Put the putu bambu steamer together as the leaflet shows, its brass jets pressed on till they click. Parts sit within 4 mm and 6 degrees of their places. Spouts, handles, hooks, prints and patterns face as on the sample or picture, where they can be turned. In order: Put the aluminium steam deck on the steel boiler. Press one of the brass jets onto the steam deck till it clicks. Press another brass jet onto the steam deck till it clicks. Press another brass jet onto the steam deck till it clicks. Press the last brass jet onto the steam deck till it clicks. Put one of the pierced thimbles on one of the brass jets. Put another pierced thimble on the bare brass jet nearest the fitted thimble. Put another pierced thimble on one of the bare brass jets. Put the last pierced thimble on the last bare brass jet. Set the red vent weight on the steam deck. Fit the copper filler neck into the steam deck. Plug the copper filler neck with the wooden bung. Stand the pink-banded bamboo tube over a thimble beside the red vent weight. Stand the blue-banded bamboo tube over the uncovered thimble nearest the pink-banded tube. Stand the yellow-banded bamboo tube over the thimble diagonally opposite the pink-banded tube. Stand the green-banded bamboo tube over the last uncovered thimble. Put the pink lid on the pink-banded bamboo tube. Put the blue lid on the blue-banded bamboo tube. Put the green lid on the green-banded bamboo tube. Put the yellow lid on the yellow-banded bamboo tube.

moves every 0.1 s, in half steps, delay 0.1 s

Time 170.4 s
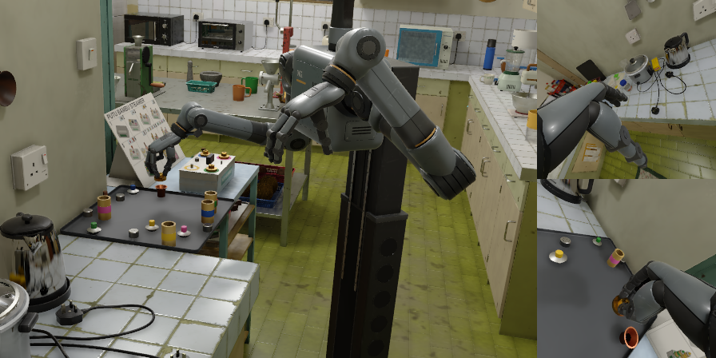C519 R420665735495600498405495468009t516533623i524558625m506560624r487542557e530636755 L516583530500600500593500537096t517513622i529394623m506393625r482393621e597599556

R548482597500520500500
R549482598501520498500
R548486597501520498500
R548490597500520500500
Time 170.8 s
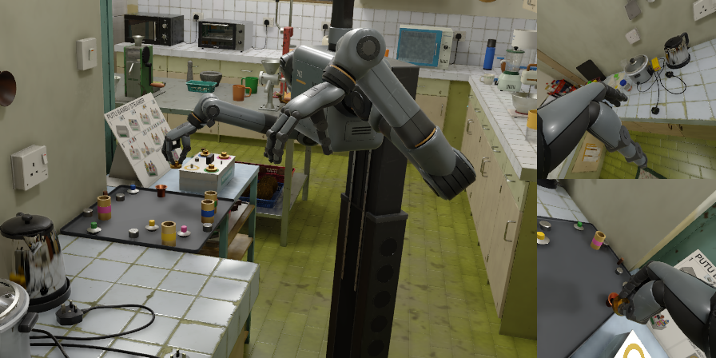C519 R431661756495600499402495483009t516533623i524558625m506560624r487542557e543632759 L516583530500600500593500537096t517513622i529394623m506393625r482393621e597599556

R542496585500518500500
R535502571500516500500
R524508550501510498500
R515510530501506498500
